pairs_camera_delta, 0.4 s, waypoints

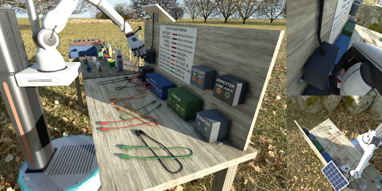R 2 -300 1395, 29 79 54, 39 41 -82, 0, tips 26 52 155, 26 77 157, 9 64 89, -15 61 79, -32 59 72. Base. Camera 495, 0 -91 -42

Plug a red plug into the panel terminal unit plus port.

position x=+2 y=+0 z=+1 thumb thumb_x=+0 thumb_y=-1 thumb_z=+0 index index_x=+0 index_y=+1 index_z=+0 middle middle_x=+0 middle_y=+0 middle_z=-1 ring ring_x=-1 ring_y=+0 ring_z=+0 little little_x=+1 little_y=+0 little_z=+0 | base forward=+0 left=+0 turn_left=+0.0
